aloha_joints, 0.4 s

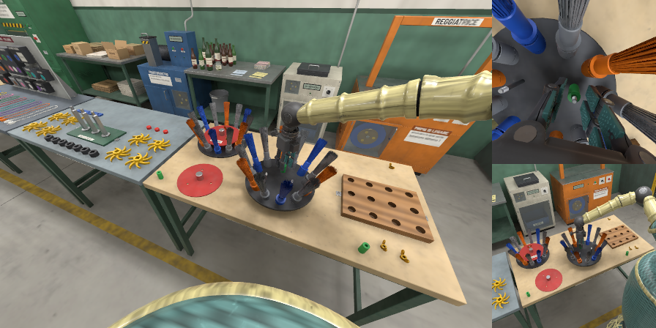R joints 116 19 57 96 114 66 19, 749 29 102, 0 0 -100, 72 -69 0, 36. Torso joints 622. Base. Camera 131 23 627, 72 21 -67, 28 -96 0
[2.017, 0.325, 0.999, 1.676, 1.985, 1.147, 0.331, 0.33, 0.622, 0.000, 0.000, 0.000]

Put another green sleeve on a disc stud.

[2.106, 0.361, 1.036, 1.691, 2.056, 1.227, 0.355, 0.33, 0.622, 0.000, 0.000, 0.000]
